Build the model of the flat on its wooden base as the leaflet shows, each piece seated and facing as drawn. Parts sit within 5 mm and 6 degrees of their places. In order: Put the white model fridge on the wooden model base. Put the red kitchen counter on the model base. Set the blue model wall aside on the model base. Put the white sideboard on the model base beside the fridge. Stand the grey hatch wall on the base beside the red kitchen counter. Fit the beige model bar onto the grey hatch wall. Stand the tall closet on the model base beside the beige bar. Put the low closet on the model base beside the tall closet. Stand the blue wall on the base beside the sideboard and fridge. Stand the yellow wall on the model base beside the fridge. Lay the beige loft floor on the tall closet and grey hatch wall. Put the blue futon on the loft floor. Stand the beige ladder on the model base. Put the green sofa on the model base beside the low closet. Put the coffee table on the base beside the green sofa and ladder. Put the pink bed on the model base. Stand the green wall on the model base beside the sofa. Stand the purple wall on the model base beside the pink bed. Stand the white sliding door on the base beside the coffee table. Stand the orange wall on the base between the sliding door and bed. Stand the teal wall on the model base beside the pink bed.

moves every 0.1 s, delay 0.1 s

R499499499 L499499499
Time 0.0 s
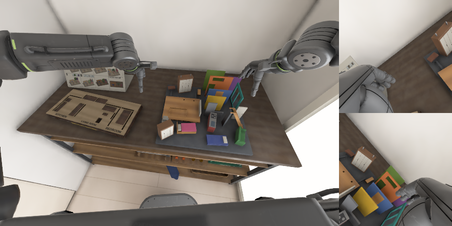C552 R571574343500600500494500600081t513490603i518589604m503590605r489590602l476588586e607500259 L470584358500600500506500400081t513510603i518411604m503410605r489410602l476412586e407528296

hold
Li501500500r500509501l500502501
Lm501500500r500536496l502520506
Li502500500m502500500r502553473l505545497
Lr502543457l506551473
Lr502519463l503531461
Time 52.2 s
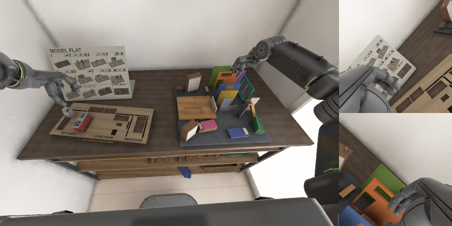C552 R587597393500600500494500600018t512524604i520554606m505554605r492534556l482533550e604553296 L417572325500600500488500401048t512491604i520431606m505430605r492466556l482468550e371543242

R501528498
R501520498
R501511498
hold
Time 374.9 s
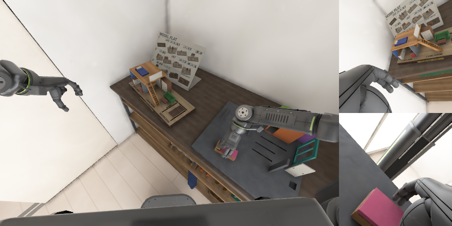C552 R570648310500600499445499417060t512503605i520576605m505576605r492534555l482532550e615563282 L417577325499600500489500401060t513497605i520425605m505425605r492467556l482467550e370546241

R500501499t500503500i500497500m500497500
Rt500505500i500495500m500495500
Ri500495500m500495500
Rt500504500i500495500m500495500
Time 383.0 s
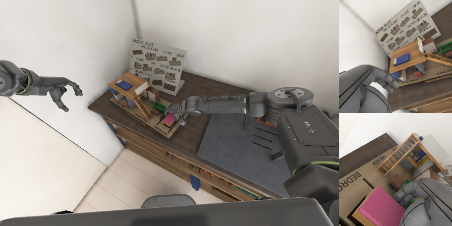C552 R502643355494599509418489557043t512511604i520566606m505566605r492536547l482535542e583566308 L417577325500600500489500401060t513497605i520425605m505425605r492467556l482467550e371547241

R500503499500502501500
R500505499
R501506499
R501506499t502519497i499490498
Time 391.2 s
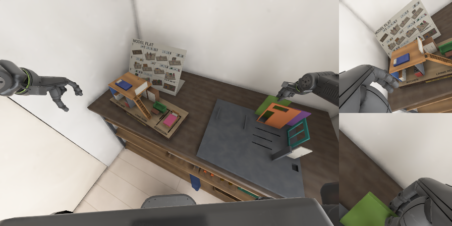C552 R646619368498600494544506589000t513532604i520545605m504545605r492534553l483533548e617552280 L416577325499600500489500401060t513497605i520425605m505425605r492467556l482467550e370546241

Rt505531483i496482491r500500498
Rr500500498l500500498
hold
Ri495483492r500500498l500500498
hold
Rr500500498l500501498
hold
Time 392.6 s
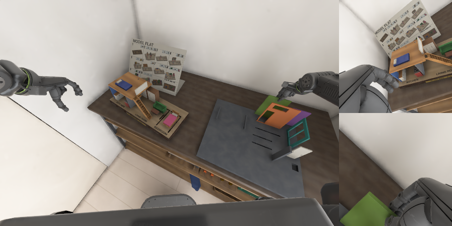C552 R646619368498600495544506589000t513532604i520544606m505545605r491535548l482535543e617552280 L416577325499600500489500401060t513497605i520425605m505425605r492467556l482467550e370546241

R497463499
R495449499
R489438499
R484432499
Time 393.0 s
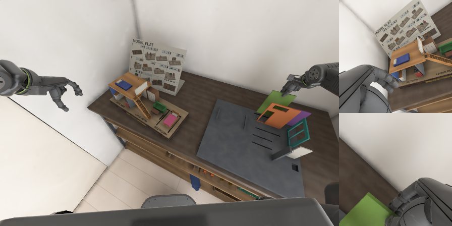C552 R645606368498600495544506589000t513532604i521544606m505545605r491535547l482535543e619548277 L416577325499600500489500401060t513497605i520425605m505425605r492467556l482467550e370546241

R480429500e501475493
R476428500500501500500e500477496
R470431501e497476499
R461438502501501500500
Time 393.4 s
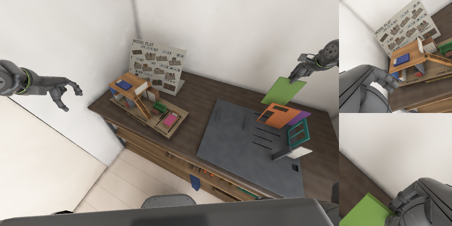C552 R639587369498600495545505589000t513532604i521544606m505545605r491535547l482535543e620543275 L416577325499600500489500401060t513497605i520425605m505425605r492467556l482467550e370547241

R449454503501502500500
R438470503501502500500
R431487504502502501500
R427499504502502501500
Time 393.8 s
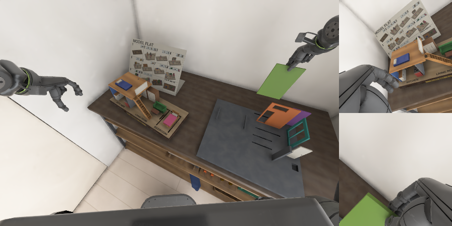C552 R624573370498600496547504588000t513532604i521544606m505545605r491535547l482535543e619537275 L416577325499600500489500401060t513497605i520425605m505425605r492467556l482467550e370546241

R425507504502502501500e490493515
R425511504502502501500e487493520
R426513504502502501500e483490524
R426515504502502500500
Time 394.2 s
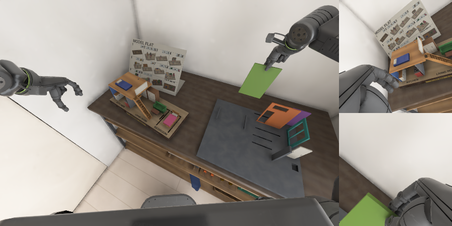C552 R601575372498600499549502587000t513532604i521544606m505545605r491535547l482535543e617536279 L416577325499600500489500401060t513497605i520425605m505425605r492467556l482467550e370547241

R427516504502502500500
R427517504502502501500
R427518504502502501500e468489533
R427519504502502501500e463487534
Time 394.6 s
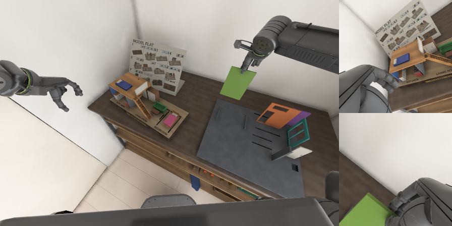C552 R579580374498600501551500586000t513532604i521544606m505545605r491535547l482535543e611533287 L417577325499600500489500401060t513497605i520425605m505425605r492467556l482467550e370547241

R427519504502502501500e457484535
R428519504502502500500e452486535
R428518504502503500500e449490534
R429518504e446495533
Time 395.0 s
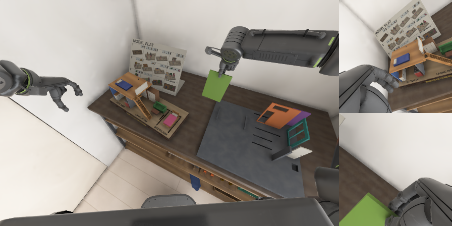C552 R556587375498600503553499585000t513532604i521544606m505545605r491535547l482535543e599529298 L417577325499600500489500401060t513497605i520425605m505425605r492467556l482467550e371546241

R429519504502502501500e441495531
R428519503502502501500e438498528
R428518504502502501500e436503525
R428518504502502500500e434509522
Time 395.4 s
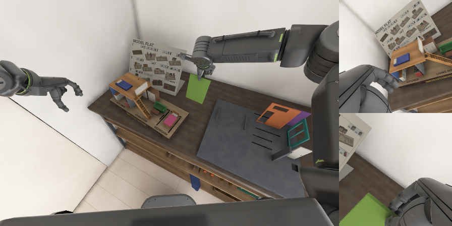C552 R534593377497600505555498583000t513532604i521544606m505545605r491535547l482535543e581527307 L417577325499600500489500401060t513497605i520425605m505425605r492467556l482467550e371547241

R428519504502502501500e430509518
R429519504503502501500e429513514
R433520503503502501500e431517510
R439522503503502500500e438523505
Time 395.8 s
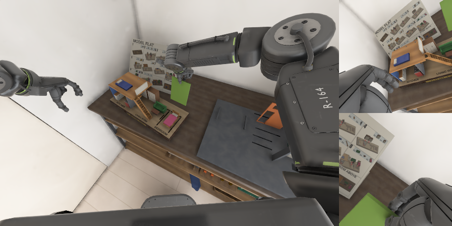C552 R512599379497600506557496582000t513532604i521544606m505545605r491535547l482535543e560529313 L417577325500600500489500401060t513497605i520425605m505425605r492467556l482467550e371547241

R455526501e450526504
R471529500
R487522500
R495513499501500501500
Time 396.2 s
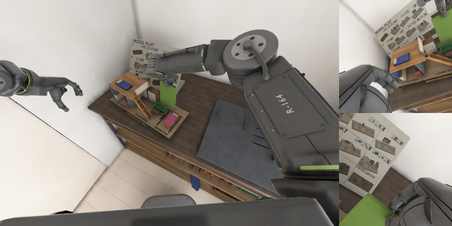C552 R498607380498600508559495581000t513532604i521544606m505545605r491535547l482535543e544536315 L417577325500600500489500401060t513497605i520425605m505425605r492467556l482467550e371546241

Ri494482490r500501500
hold
hold
hold
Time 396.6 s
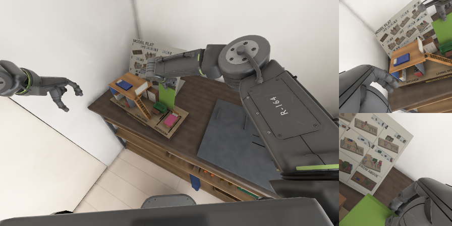C552 R497609380497600508559495581000t513532604i521543605m505545605r492536547l482535543e542539315 L417577325500600500489500401060t513497605i520425605m505425605r492467556l482467550e371547241

hold
hold
R503499499
R504499499
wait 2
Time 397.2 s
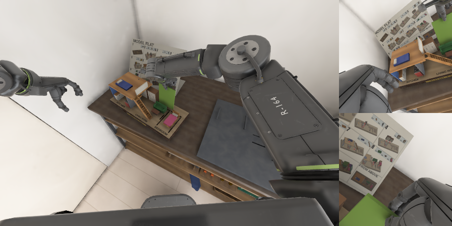C552 R497609380497600508559495581000t513532604i521543605m505545605r492536547l482535543e543539315 L417577325500600500489500401060t513497605i520425605m505425605r492467556l482467550e371546241

hold
hold
R497500499500502501500
R493501499500503501500
R489502498501504502500
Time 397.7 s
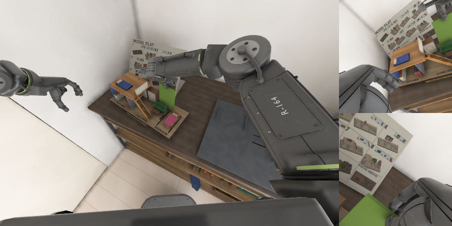C552 R497609380497600508559495580000t513532604i521543605m505545605r492536547l482535543e543539315 L417577325500600500489500401060t513497605i520425605m505425605r492467556l482467550e371547241

R488503498501504502500
R492502498
hold
R499499498500501500500
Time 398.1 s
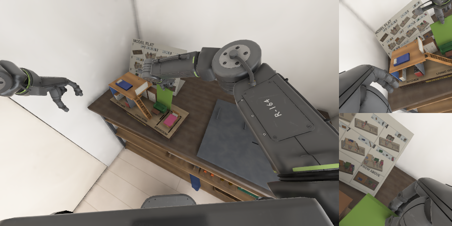C552 R493610380496599509562496578000t513532604i521543605m505545605r492536547l482535543e539541315 L417577325500600500489500401060t513497605i520425605m505425605r492467556l482467550e371546241

hold
R501499499
hold
hold
Re502507501
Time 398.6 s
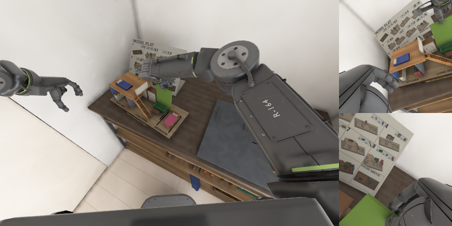C552 R493610380496600509563496578000t513532604i521543605m505545605r492536547l482535543e538541315 L417577325500600500489500401060t513497605i520425605m505425605r492467556l482467550e371546241

R502500499
R502502499
R502504499e503509500
R501505498e502509500
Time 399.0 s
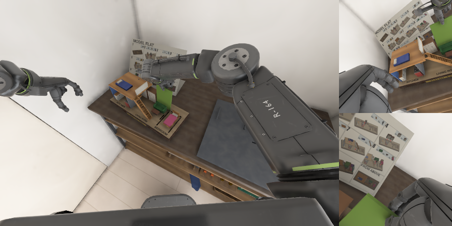C552 R493611380496600509563496578000t513532604i521543605m505545605r492536547l482535543e539543315 L417577325500600500489500401060t513497605i520425605m505425605r492467556l482467550e371547241

R501505498e500510501
R501505498e499509501
R501504499500500499500t506531483i494481490e498509500
R496504503498500496500e487518498
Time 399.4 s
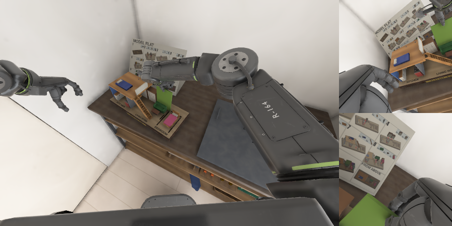C552 R493613380496600509563495578000t513532604i521543605m505545605r492536547l482535543e540545315 L417577325500600500489500401060t513497605i520425605m505425605r492467556l482467550e371547241

R492507505496500494500e475525495
R492508505496500494500e474524494
R495509502497500496500e482520495
hold
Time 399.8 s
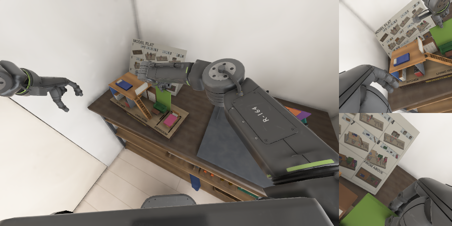C552 R491615381501600505563495578000t513532604i520544605m505545605r492536547l482535543e535551315 L417577325500600500489500401060t513497605i520425605m505425605r492467556l482467550e371547241

R501503499
hold
hold
hold
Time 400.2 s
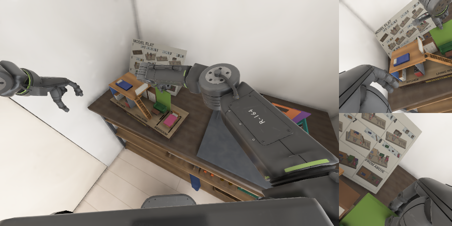C552 R491616381502600505562495578000t513532604i520544605m505545605r492536547l482535543e533554314 L417577325500600500489500401060t513497605i520425605m505425605r492467556l482467550e371547241

Rt504525489i496485493m499489494
Rt501509497i498495498m500496498
Rt500499500i501500500m501500500
Rt501499500i501501500m502501500
Rt501499500i501502500m501502500
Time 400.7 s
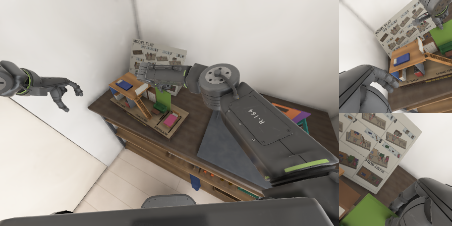C552 R491616381502600505562495578002t512530605i520545606m504545605r492536547l482535543e533554314 L417577325500600500489500401060t513497605i520425605m505425605r492467556l482467550e371547241

Rt501499500i500503500m500503500
Rt500495499i501509500m500506499r500499501l500499501
Rt500494500i500508500m500506500r500500503l500500502
Rt500497500i499505499r500499504l500499503
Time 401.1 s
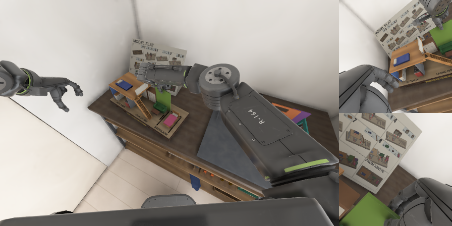C552 R491616381502600505562495578009t513528604i521549606m505549605r492536547l482535543e533554314 L417577325500600500489500401060t513497605i520425605m505425605r492467556l482467550e371547241

Rl501498505
R501498499r500498504
R501491499r500499504l500500502
R502482499r500499503l500500502e500488501
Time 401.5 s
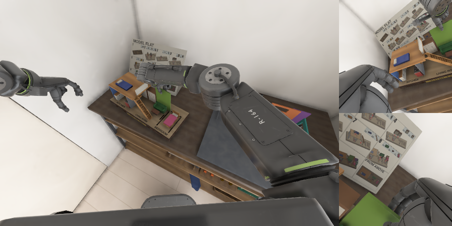C552 R491616381502600505562495578016t513525604i520553605m505553605r492535552l482533548e533554314 L417577325500600500489500401060t513497605i520425605m505425605r492467556l482467550e371547241

R505467498e505473501
R511458497t500499500i500501501m500501500r500500501e510461501
R528462494500499500500e527456503
R547474491499498500500e546457502
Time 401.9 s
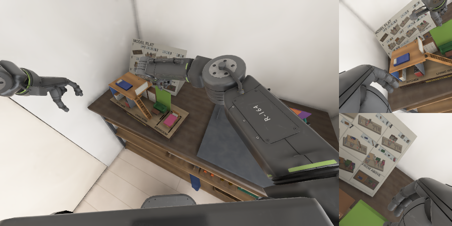C552 R492609381502600505562495578017t513524604i520554605m505554605r492534555l482533550e535547314 L417577325500600500489500401060t513497605i520425605m505425605r492467556l482467550e371546241

R564486489e560464501
R572494487498498500500e565471498
R574498486498498500500e561471493
R574500486498498500500e560475489
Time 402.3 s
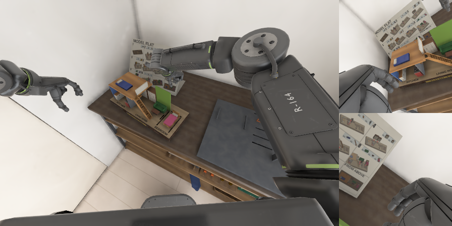C552 R507602379502600505561494579018t513524604i520555606m505554605r492534555l482533550e551534315 L417577325500600500489500401060t513497605i520425605m505425605r492467556l482467550e371546241

R574501486499498500500
R574502486499498501500
R575502486499497501500
R575502487
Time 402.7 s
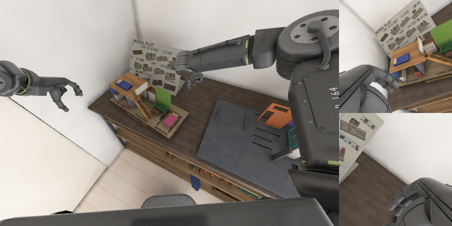C552 R530602375502600504559495581018t513524604i520555606m505554605r492534555l482533550e570528311 L417577325500600500489500401060t513497605i520425605m505425605r492467556l482467550e371547241

R574502487498497500500
R573502487e560510470
R573502487499498500500e559516467
R573502487499498500500e559524463
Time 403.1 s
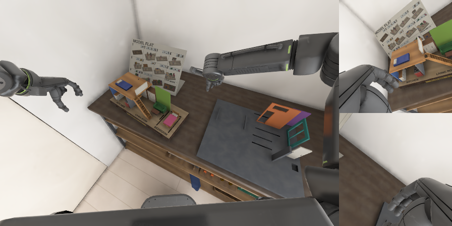C552 R552603372501600503556497583018t513524604i520555606m505554605r492534555l482533550e589528303 L417577325500600500489500401060t513497605i520425605m505425605r492467556l482467550e371547241

R573501487499498500500e555525460
R574502487499498500500e550527458
R574501487500498500500e545525455
R573502487500498500500e538525457
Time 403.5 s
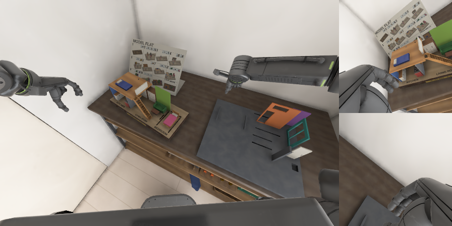C552 R577604368501600502554498584018t513524604i520555606m505554605r492534555l482533550e611537288 L417577325500600500489500401060t513497605i520425605m505425605r492467556l482467550e370547241

R573502486500498499500e533523457
R573501487500498499500
R574501487500497500500
R574501487
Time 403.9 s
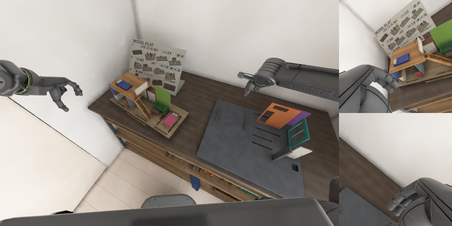C552 R597604365501600502552498585018t513524604i520555606m505554605r492534555l482533550e618542278 L416577325500600500489500401060t513497605i520425605m505425605r492467556l482467550e370547241

R573501487499498500500
R573501487499498500500
R573501487500498499500
R573501487500498499500
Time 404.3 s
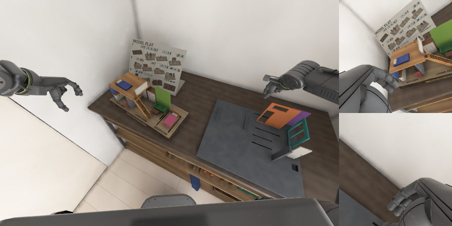C552 R619605361500600501550499587018t513524604i520555606m505554605r492534555l482533550e624546268 L416577325500600500489500401060t513497605i520425605m505425605r492467556l482467550e370547241

R573501486500498499500
R573501487500498500500
R572502487500498500500
R571506487500498499500e496501509
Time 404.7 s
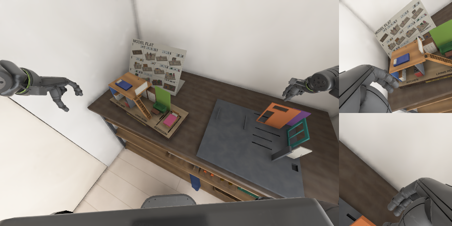C552 R642605358500600500548500588018t513524604i520555606m505554605r492534555l482533550e625548263 L416577325500600500489500401060t513497605i520425605m505425605r492467556l482467550e370547241

R568514488500498499500e494502518
R562522489500498499500
R548527492
R533528494
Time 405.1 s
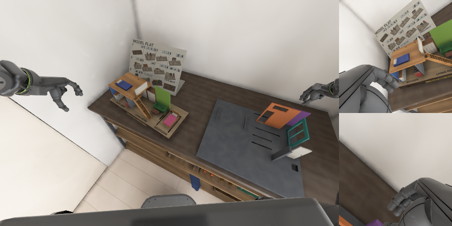C552 R663609354499600499545501589018t513524604i520555606m505554605r492534555l482533550e624549267 L416577325499600500489500401060t513497605i520425605m505425605r492467556l482467550e370547241

R517522496
R507513498
hold
hold
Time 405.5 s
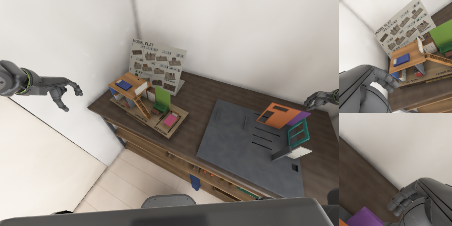C552 R671617353500600500545500589018t513524604i520555606m505554605r492534555l482533550e622553272 L416577325499600500489500401060t513497605i520425605m505425605r492467556l482467550e370547241

hold
hold
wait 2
R498499499
R497498499
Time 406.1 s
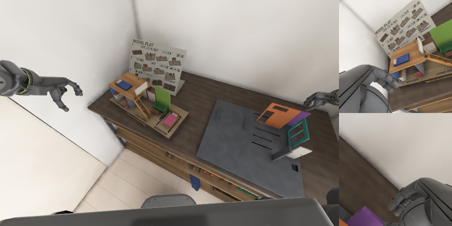C552 R672617353500600500545500589018t513524604i520555606m505554605r492534555l482533550e621553273 L416577325499600500489500401060t513497605i520425605m505425605r492467556l482467550e370547241

hold
hold
hold
hold
R499509498500499500500
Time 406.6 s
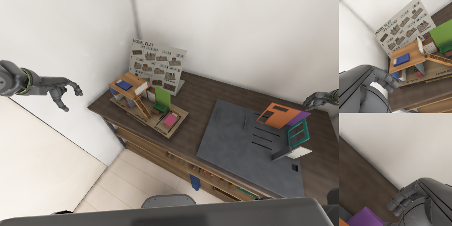C552 R671617353500600500545500589018t513524604i520555606m505554605r492534555l482533550e622553272 L416577325499600500489500401060t513497605i520425605m505425605r492467556l482467550e370547241

R499519498
R500526498
R500527498500499500500
R500520498
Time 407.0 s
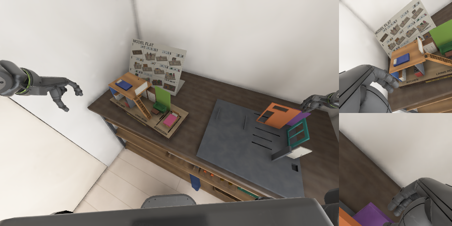C552 R671623353500600500544500590018t513524604i520555606m505554605r492534555l482533550e621555274 L416577325499600500489500401060t513497605i520425605m505425605r492467556l482467550e370547241

hold
hold
R499500499t500503500i500496500m500497500
Rt500505500i500494500m500495500
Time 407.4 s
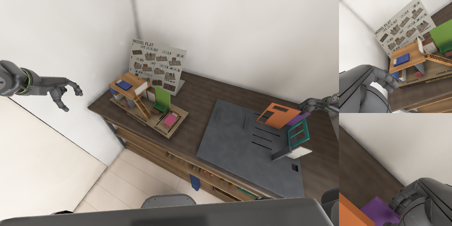C552 R671627353500600500544500590018t513524604i520554606m505554605r492534555l482533550e620559275 L416577325499600500489500401060t513497605i520425605m505425605r492467556l482467550e370547241

Rt500505500i500493499
Rt500505500i500493499m500495500
Rt500504500i500494500m500495500
Rt500504500m500495500
